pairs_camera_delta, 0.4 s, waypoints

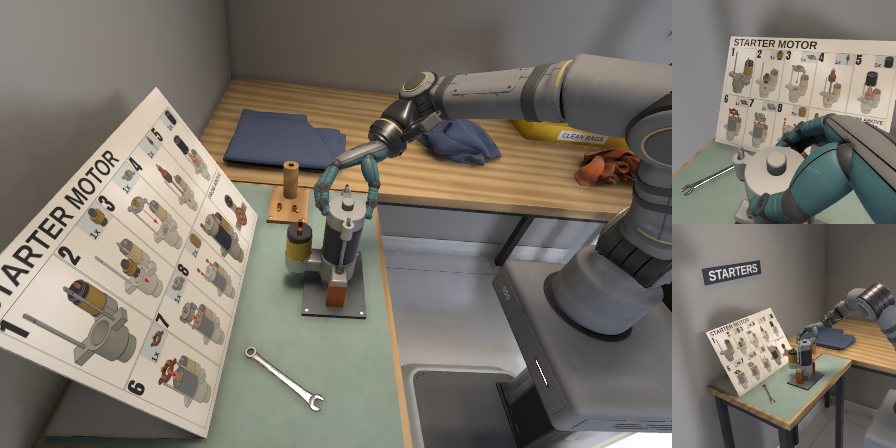R 18 -21 526, -9 100 -3, -99 -9 -7, 50, tips 14 9 105, 21 71 105, 6 73 105. Base. Camera 516, 12 -73 -68

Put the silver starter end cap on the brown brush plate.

position x=+0 y=+0 z=+0 rotation rx=+0.1 ry=+0.4 rz=-0.5 grip=+2 thumb thumb_x=+0 thumb_y=-1 thumb_z=+0 index index_x=+0 index_y=+1 index_z=+0 middle middle_x=+0 middle_y=+1 middle_z=+0 | base forward=+0 left=+0 turn_left=+0.0
